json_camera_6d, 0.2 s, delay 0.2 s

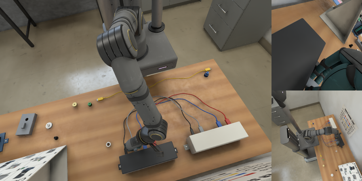R -7 260 685, 8 48 87, -98 22 -3, 11, tips 11 25 104, 18 48 106, 3 50 105. Base. Camera 769, -8 -48 -87
{"arm": {"position": [-0.007, 0.260, 0.685], "rotation": [0.206, 0.850, -0.485, -0.975, 0.220, -0.030], "gripper": 0.011, "thumb": [0.011, 0.025, 0.104], "index": [0.018, 0.048, 0.106], "middle": [0.003, 0.050, 0.105]}, "base": [0.000, 0.000, 0.000]}

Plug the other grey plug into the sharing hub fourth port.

{"arm": {"position": [-0.004, 0.264, 0.683], "rotation": [0.185, 0.850, -0.493, -0.978, 0.206, -0.013], "gripper": 0.000, "thumb": [0.018, 0.061, 0.086], "index": [0.016, 0.024, 0.093], "middle": [0.004, 0.037, 0.098]}, "base": [0.000, 0.000, 0.000]}
